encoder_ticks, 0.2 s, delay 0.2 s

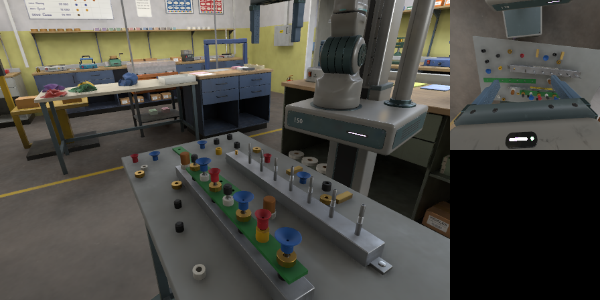R joints -7 -7 -7 120 -1 67 0, 390 -4 334, 0 0 -100, 0 100 0, 110. Torso joints 529. Base. Camera 887 413 326, -58 -72 -40, -77 64 -4
1968,1971,1967,3409,2038,2812,2052,110,529,0,0,2048

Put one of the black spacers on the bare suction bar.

1972,1975,1963,3423,2038,2794,2050,110,529,0,0,2048
